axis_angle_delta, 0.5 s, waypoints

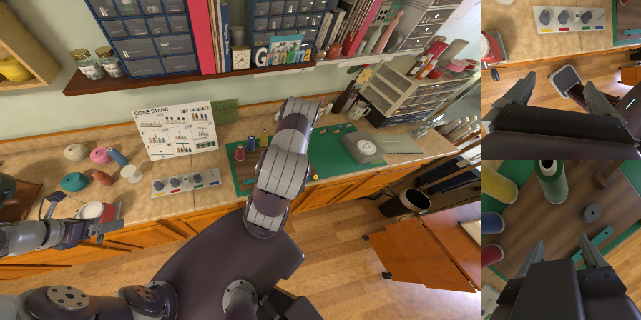R 259 -527 102, 16 -26 -95, -86 -50 -1, 70. L 360 222 279, 13 -42 -90, -69 -69 22, 94. Base. Head -38 56. Camera -3 -45 827, 44 -35 -83, -62 -79 0

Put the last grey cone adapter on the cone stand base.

right position: -4.7 -8.4 -0.9; rotation: -0.03 0.00 -1.00 10.4
left position: 0.0 0.0 0.0
base: 0.0 0.0 0.0
